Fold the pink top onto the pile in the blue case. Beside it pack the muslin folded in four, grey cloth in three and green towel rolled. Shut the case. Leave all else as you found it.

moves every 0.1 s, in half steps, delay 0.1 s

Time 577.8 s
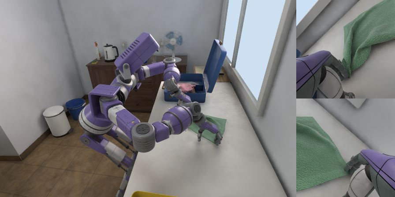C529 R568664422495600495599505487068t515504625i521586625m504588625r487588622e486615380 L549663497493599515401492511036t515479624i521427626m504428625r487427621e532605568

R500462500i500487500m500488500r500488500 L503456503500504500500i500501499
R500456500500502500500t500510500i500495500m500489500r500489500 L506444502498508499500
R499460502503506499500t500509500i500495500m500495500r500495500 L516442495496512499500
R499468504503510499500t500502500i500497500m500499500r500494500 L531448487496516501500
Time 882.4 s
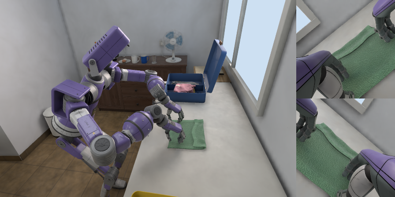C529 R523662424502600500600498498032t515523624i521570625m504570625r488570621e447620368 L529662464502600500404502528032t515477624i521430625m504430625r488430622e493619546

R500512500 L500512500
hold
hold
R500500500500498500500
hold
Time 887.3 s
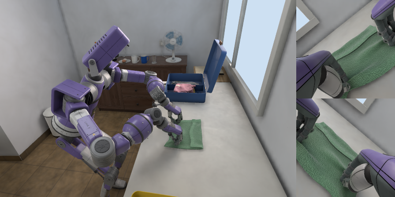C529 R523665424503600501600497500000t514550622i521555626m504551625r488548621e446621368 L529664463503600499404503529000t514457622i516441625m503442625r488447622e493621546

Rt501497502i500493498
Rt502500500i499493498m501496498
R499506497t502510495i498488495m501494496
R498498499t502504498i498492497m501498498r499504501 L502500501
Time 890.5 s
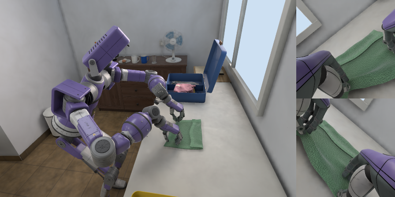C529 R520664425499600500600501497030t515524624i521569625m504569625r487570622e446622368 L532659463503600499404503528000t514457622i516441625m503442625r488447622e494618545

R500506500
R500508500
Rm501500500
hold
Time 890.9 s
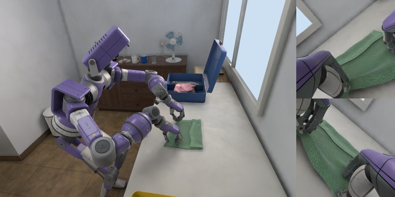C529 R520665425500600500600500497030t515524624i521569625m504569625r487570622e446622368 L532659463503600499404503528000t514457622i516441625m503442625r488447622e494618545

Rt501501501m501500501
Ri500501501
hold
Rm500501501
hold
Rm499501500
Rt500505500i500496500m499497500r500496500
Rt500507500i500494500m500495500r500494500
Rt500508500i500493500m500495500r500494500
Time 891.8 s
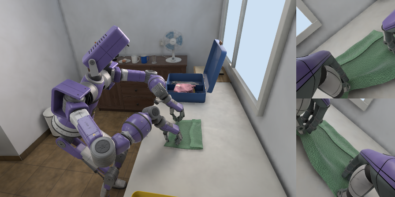C529 R520664426500600500600500497024t515527625i521566626m504566625r487566622e446622369 L532659463503600499404503528000t514457622i516441625m503442625r488447622e494618545

R498508499500500500500t500507500i500493500m500495500r500494500
Rt500507499i500493499m500495500r500494500
Rt501508499i500493499m500495500r500494500
Ri500494500m500494500r500494499
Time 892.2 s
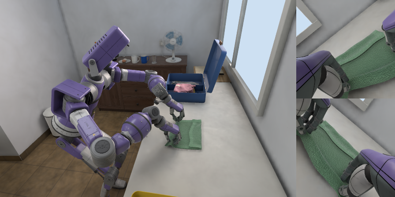C529 R520664426500600500600500497012t514533625i521558625m504561626r487559622e446622368 L532659463503600499404503528000t514457622i516441625m503442625r488447622e494618545

Rt500506500i500495500m500494500r500494499
Rt500501499i500494499m500494499r500494500
Ri500493499m500494500r500495500
Rt500500499m500494499r500495500
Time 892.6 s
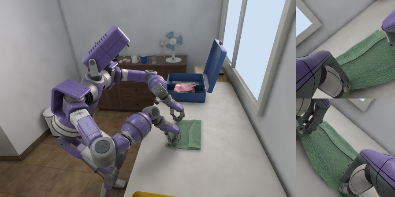C529 R520664426500600500600500497004t515535625i521553626m504555626r487551622e446622368 L532659463503600499404503528000t514457622i516441625m503442625r488447622e494618545

Ri500493498m500494499r500496500
Rm500493499
R498510499
Rt501515496i498492497m501496498
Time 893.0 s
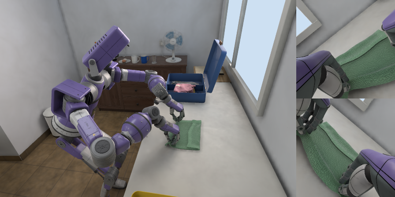C529 R520664425500600500600500497002t516533625i522550626m503551626r487548622e446622368 L532659463503600499404503528000t514457622i516441625m503442625r488447622e494618545

R498508499t502529489i497484493m501493495
Rt504539481i497478489m502490493
Ri497477488m501489494
hold
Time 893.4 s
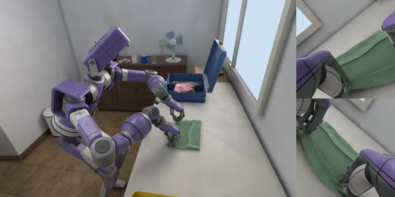C529 R520665425500600500600500497000t516536625i522550626m506550625r487547622e446622368 L532659463503600499404503528000t514457622i516441625m503442625r488447622e494618545

R501508498t504537481
R499508497t505537481
R499508497
Ri497476487
hold
R501510498
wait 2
R499508497
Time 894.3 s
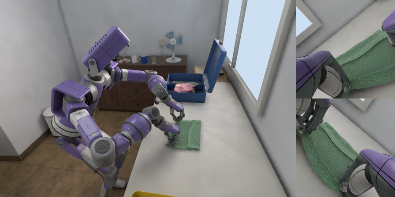C529 R520665425500600500600500497000t516537624i522551626m502548624r487547622e446622368 L532659463503600499404503528000t514457622i516441625m503442625r488447622e494618545

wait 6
R505498497 L502500501501502503500
R511488497501502504500 L504498501501506504500
R518476495501502504500 L508492502500508506500
R522466496501502504500i496475487 L508488502500508506500
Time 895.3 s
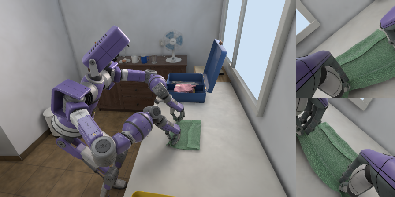C529 R522662425498600500600502496000t516538624i522551626m502548624r487547622e448621369 L533658463500600500405500532000t514457622i516441625m503442625r488447622e494617546

R522464496500502506500 L510486501502508507500
R525466495502502507500 L511486499503508509500
R525466495501502509500 L516478497503504511500
R526466496502502513500 L520472496502502513500
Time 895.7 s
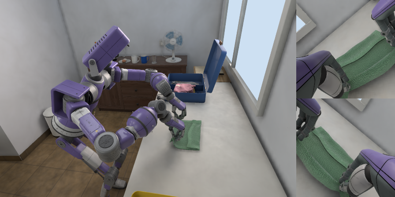C529 R527655424493600501600507494000t516538624i522551626m502548624r487547622e452617372 L535655463493600502407493536000t515457622i516441625m503443625r488447622e495615544

R525468495502500513500 L525470495502500513500
R523470495503500511500 L525470495502500513500
R518478495501500509500 L521472494503500509500
R513484498502500507500 L516478495502500507500e507478483
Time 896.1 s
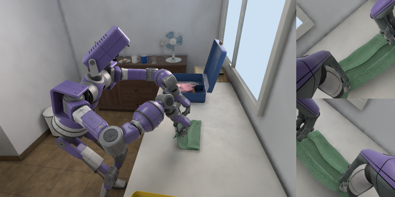C529 R530649423485599503599515494000t516538624i522551626m502548624r487547622e456614375 L539649462485599503408485536000t515457622i516441625m503443625r488447622e497612541

R506492500 L509488499
hold
hold
hold
hold
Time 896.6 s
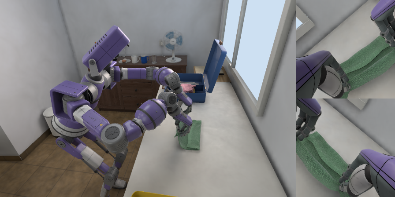C529 R532648423483598504598517495000t516538624i522551626m502548624r487547622e458612376 L540647462483598504408483536000t515457622i516441625m503443625r488447622e498609538

R504494499499502502500 L504496499
R508488496501502504500 L511490499501502503500
R511480497501502504500 L516484497501504504500
R513478498501504504500 L518482495501504504500
R516478497501504504500 L520482496501504504500t505472485
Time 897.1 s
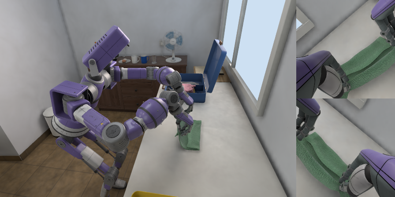C529 R533645423480598504598520493000t516538624i522551626m502548624r487547622e460610378 L542645461481598504409481538000t515457622i516441625m503443625r488447622e499607536

R516480495503504505500 L523484495501504504500
R518482497503504505500 L525486495501504504500
R518484497501506504500 L523486495501504504500
R518488497 L523486495501504503500
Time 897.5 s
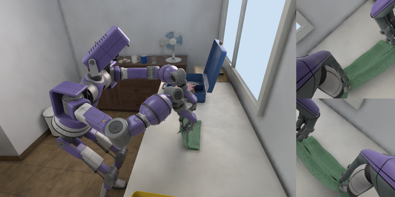C529 R536641422477597506597523491000t516538624i522551626m502548624r487547622e462608381 L546642461478597506411478540000t515457622i516441625m503443625r488447622e500605533

R518488495501504503500 L525486495501504503500
R516492495501504503500 L520490496501502503500
R511494497 L516494497501502503500
R507496498
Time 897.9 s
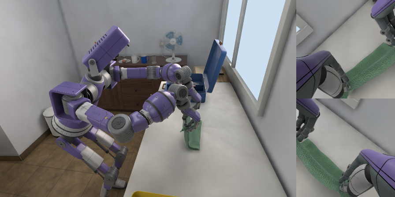C529 R540639421475597507596525488000t516538624i522551626m502548624r487547622e465605384 L551639460476597507413475542000t515457622i516441625m503443625r488447622e500602527

L503498499
L500500500
hold
hold
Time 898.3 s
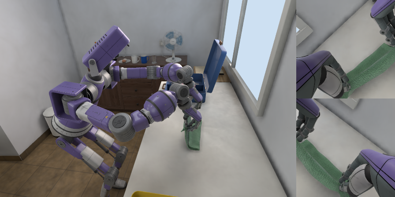C529 R541638421475597507596525488000t516538624i522551626m502548624r487547622e465605384 L552639459475597507413475542000t515457622i516441625m503443625r488447622e500602526

hold
R500500500499500502500
L502498501
R502496501 L504494499
R504492499500502500500 L507490498
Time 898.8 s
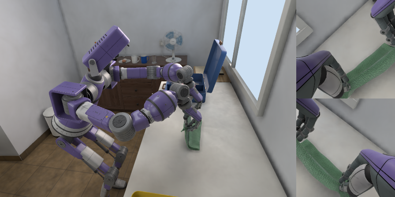C529 R541638421475596507596526488000t516538624i522551626m502548624r487547622e466605385 L552638460475597507413475542000t515457622i516441625m503443625r488447622e500602526

R506490500 L507490498500502500500
R504490501 L507492498
R502494501e502490501
hold
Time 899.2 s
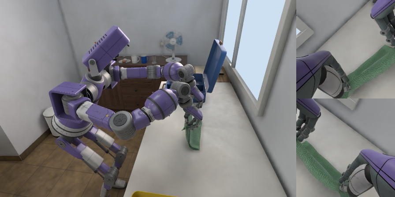C529 R542636421475596507596526487000t515538624i522551626m502548624r487547622e466603386 L554637459475597508413475543000t515457622i516441625m503443625r488447622e501601525

L500498500
hold
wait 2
R501498498 L502498501
R503494499 L502494501499500502500
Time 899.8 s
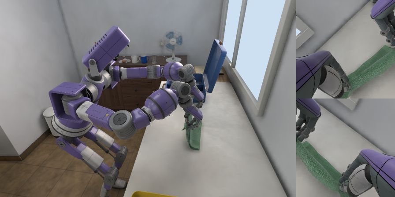C529 R542636421475596507596526487000t515538624i522551626m502548624r487547622e466603385 L554636459476597508413475543000t515457622i516441625m503443625r488447622e501601524

R503492499501502498500 L503492499
R502492501 L503492499
hold
hold
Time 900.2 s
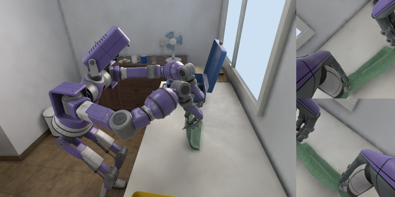C529 R542635421476597508596525486000t515538624i522551626m502548624r487547622e467602386 L554635459475596507414474543000t515457622i516441625m503443625r488447622e501600524

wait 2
R500496500 L498496499
R502494501 L498492499
R502492501 L500490500501500498500
R500492500499498502500 L500492500
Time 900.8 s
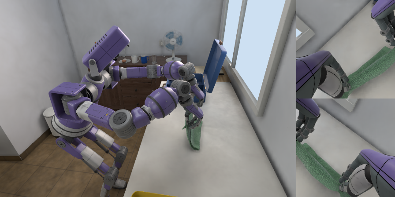C529 R542634421476597508596525486000t515538624i522551626m502548624r487547622e467602386 L554634459475597507414474543000t515457622i516441625m503443625r488447622e501599524

hold
hold
hold
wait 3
R500498500502500501500 L497498501501502503500
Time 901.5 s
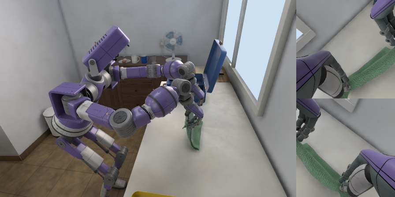C529 R542633421475597507596526487000t515538624i522551626m502548624r487547622e467601386 L554633459476597508413475543000t515457622i516441625m503443625r488447622e501599524

R498496499503500503500 L497496501501502504500
R497494501503502505500 L498494499501500504500
R497494501 L498496499501500504500
hold
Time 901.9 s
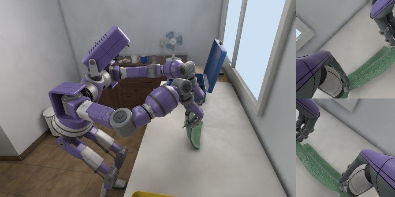C529 R542632421473596509595528487000t515538624i522551626m502548624r487547622e467600387 L553632459473596508415472544000t515457622i516441625m503443625r488447622e501598522

L499498502501500503500
hold
hold
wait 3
R500496500499498502500 L503498499
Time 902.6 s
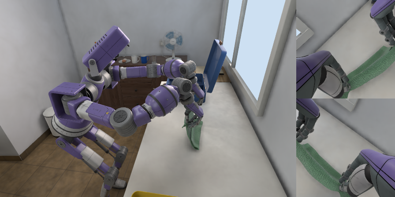C529 R542632421473596509595528487000t515538624i522551626m502548624r487547622e467600387 L553632459472595509415471543000t515457622i516441625m503443625r488447622e501598522

R500494500 L503496499499498497500
hold
hold
hold
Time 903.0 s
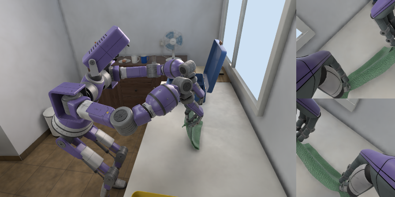C529 R542631421472596509595529487000t515538624i522551626m502548624r487547622e468600387 L554631459473596508414472543000t515457622i516441625m503443625r488447622e501598522

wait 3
R498496499 L500496500502500501500
R496494499 L497494501
hold
L497498501499500502500
hold
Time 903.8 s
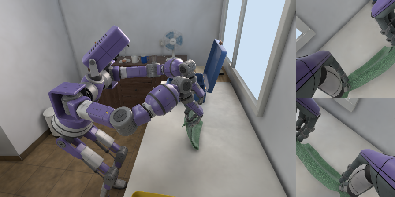C529 R541630421472596509595529487000t515538624i522551626m502548624r487547622e467600387 L553631459472596509414471543000t515457622i516441625m503443625r488447622e501597522

hold
Li504521492
hold
Li499521491m502511495r500501500
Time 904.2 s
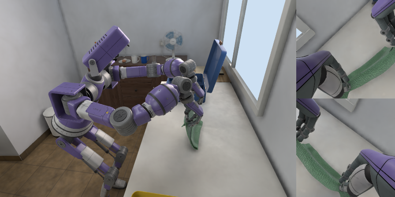C529 R541631421472596509595529487000t515538624i522551626m502548624r487547622e467600387 L553630459472595509415471543000t517458622i521442625m503443625r488447622e501597522

Lt502472485i491517492m501509496r500502500
Li490516493m501508497
Lt502473485i492518492
Lt504473485i495520491m501509496r500501500
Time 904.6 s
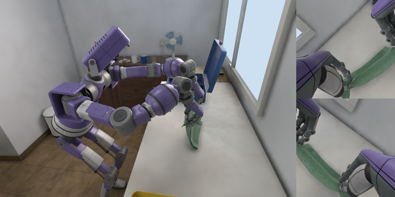C529 R541631421472596509595529487000t515538624i522551626m502548624r487547622e467600387 L553631459472595509414471543000t516455622i525443625m503446624r488449622e501597522

hold
Li495521491
hold
Li500523490
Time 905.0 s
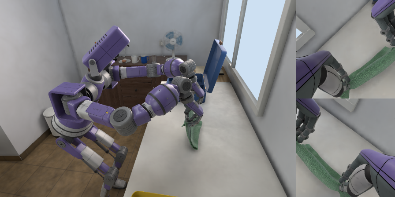C529 R541631421472596509595529487000t515538624i522551626m502548624r487547622e467600387 L553631459472595509415471543000t515455622i520442626m502447624r488450622e501597522

Lt505472484m502509496r500501500
hold
hold
Lt504471484
Lm501510495
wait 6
R502498501500502500500 L503498499
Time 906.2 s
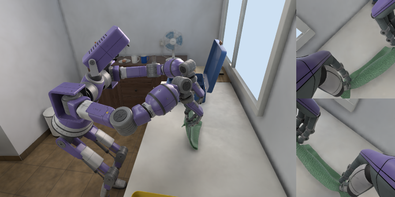C529 R541631421472596509595529487000t515538624i522551626m502548624r487547622e467600387 L553631459472595509415471543000t516455622i522442626m502447624r488451622e501597522

R503496499 L504496499501500498500
R503496499 L504496501
hold
hold
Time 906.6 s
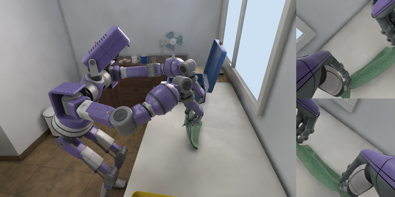C529 R542630421472596509595529487000t515538624i522551626m502548624r487547622e468599387 L554630459472596509414471543000t516455622i522442626m502447624r488451622e501597522

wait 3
R501496498 L500496500
R501492498 L498492499
R500492500500498500500 L498494499499502502500
hold
R500500500
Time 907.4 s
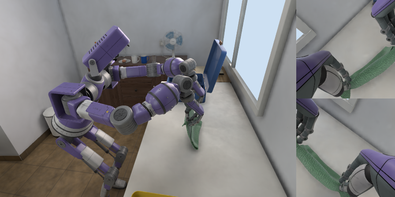C529 R542629420472596509595529487000t515538624i522551626m502548624r487547622e468599387 L554629459472596509415471543000t516455622i522442626m502447624r488451622e501596521

hold
hold
R498498499 L500496500499498497500
R498496499500502500500 L502494501
hold
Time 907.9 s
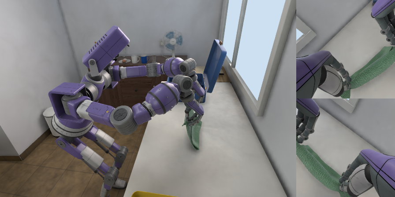C529 R542629420472596509595529487000t515538624i522551626m502548624r487547622e468598387 L554628459473596508414472543000t516455622i522442626m502447624r488451622e501596522

hold
hold
hold
hold
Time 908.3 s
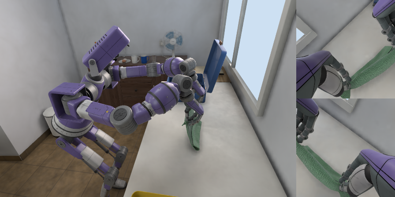C529 R542628420472596509595529487000t515538624i522551626m502548624r487547622e468598387 L554628459473596508414472543000t516455622i522442626m502447624r488451622e501596522

hold
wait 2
R500504500 L500504500
R500508500 L498508499501500503500
R500512500501498503500 L498512499503498505500
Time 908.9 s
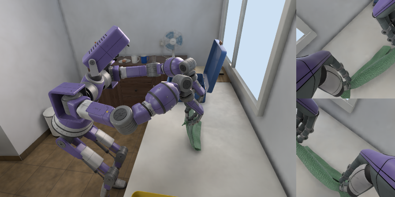C529 R542629420472596509595529487000t515538624i522551626m502548624r487547622e468599387 L554629459473596508414472543000t516455622i522442626m502447624r488451622e501596522

R500514500501498504500 L498512499503498505500
R500514500501498504500 L497514501501500504500
R500514500501500504500 L497514501501500504500
R499516502503500505500 L496516501503500505500
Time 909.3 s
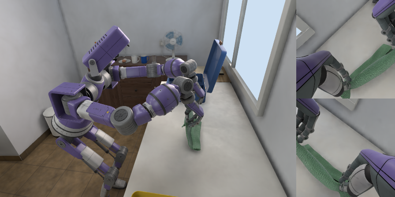C529 R541632420470595509594531488000t515538624i522551626m502548624r487547622e468600388 L553631460469595509415468542000t516455622i522443626m502447624r488451622e501598521

R497516501503498505500 L496516501503500505500
R497514501501498504500 L496514501501498504500
R496512501501500504500 L496514501501498504500
R496512501501500504500 L496512501501500504500
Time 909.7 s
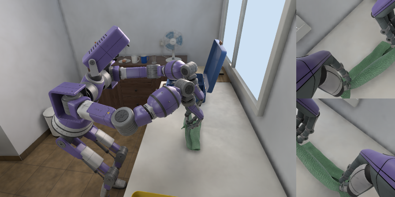C529 R541634421467594510593534489000t516538624i522551626m502548624r487547622e468601388 L552634460466594510416465541000t516455622i522443626m503447624r488451622e501599520

R498510499 L496510501501500504500e499496502
R500506500
hold
hold
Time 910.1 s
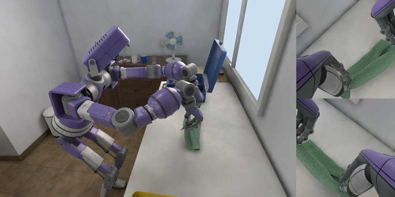C529 R540636421465593510593536489000t516538624i522551626m502548624r487547622e468602389 L551636460464593510417463541000t516455622i522443626m503447624r488451622e501598520

hold
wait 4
R500496500 L500494500
R500492500 L502490501501500498500
R502488501 L502486501
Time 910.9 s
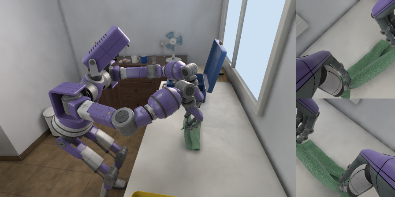C529 R540635421465593510593536489000t516538624i522551626m502548624r487547622e468601389 L552635460464593510416463541000t516455622i522443626m503447624r488451622e501598520

R502488501 L503486499
R502486501 L503484499
R503486499 L503484499499500497500
R503486499 L502482501
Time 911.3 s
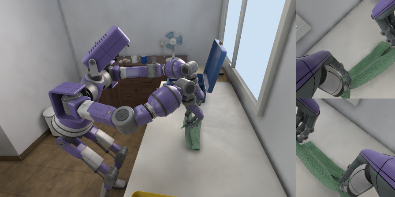C529 R541633421465593510593536489000t516538624i522551626m502548624r487547622e469600390 L552632460465593510416464541000t516455622i522443626m503447624r488451622e501596519

R503488499 L504482501
R503488499 L503484499
R503488499 L503484499
R502490501 L502486501
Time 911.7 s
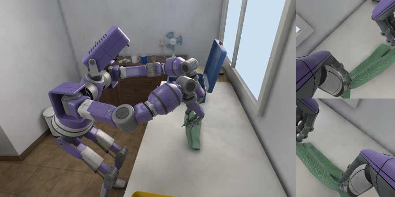C529 R541630420465593510593536489000t516538624i522551626m502548624r487547622e469598390 L553628460466593510416465541000t516455622i522443626m503447624r488451622e501594519

L502490501
R500496500 L501494498
hold
L500500500
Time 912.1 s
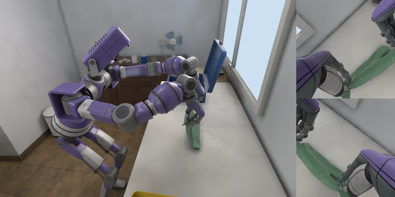C529 R541629420465593510593536489000t516538624i522551626m502548624r487547622e470598391 L553627459466593510416465541000t516455622i522443626m503447624r488451622e501593518

hold
hold
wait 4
R500498500499500497500 L500496500
L500494500
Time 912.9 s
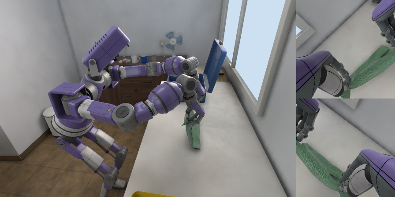C529 R541629420465593510593536489000t516538624i522551626m502548624r487547622e470598391 L553627460466593510416465541000t516455622i522443626m503447624r488451622e501594518

R500498500 L500494500
hold
hold
hold
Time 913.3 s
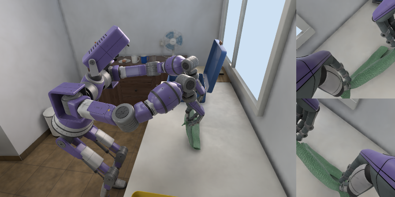C529 R542629420466593510593535489000t516538624i522551626m502548624r487547622e469598390 L553626460466593510416465541000t516455622i522443626m503447624r488451622e501593518

hold
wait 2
R499496502
R499492502 L500498500
hold
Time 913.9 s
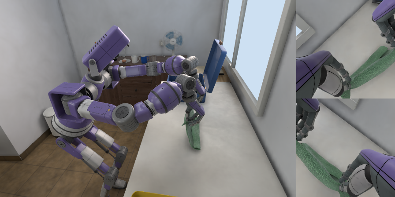C529 R541629421466593510593535489000t516538624i522551626m502548624r487547622e469598390 L553626460466593510416465541000t516455622i522443626m503447624r488451622e501593518

hold
hold
hold
hold
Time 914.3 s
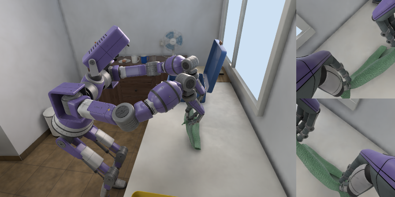C529 R541628421466593510593535489000t516538624i522551626m502548624r487547622e470597391 L553626460466593510416465541000t516455622i522443626m503447624r488451622e501593518

hold
hold
R503500499502500501500 L500498500
R503498497 L502494501
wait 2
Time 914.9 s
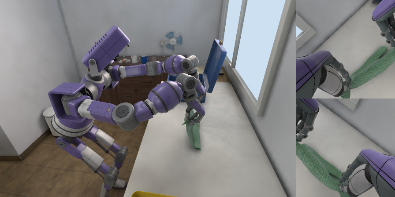C529 R542628420466593510593535489000t516538624i522551626m502548624r487547622e470597391 L553625460466593510416465541000t516455622i522443626m503447624r488451622e500592517

hold
hold
hold
hold
